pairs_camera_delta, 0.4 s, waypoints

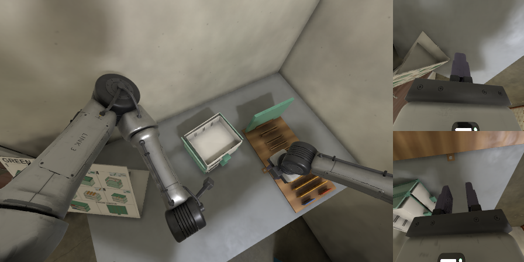R 294 148 669, 0 41 91, 51 79 -35, 30. L -48 233 571, -13 21 97, 55 83 -10, 0. Base. Head 17 66. Camera 815, 0 -41 -91

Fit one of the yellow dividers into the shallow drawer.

R: position x=+143 y=+44 z=+2 rotation rx=+0.0 ry=+1.1 rz=+2.8 | L: position x=+0 y=+0 z=+0 | base forward=+0 left=+0 turn_left=+0.0
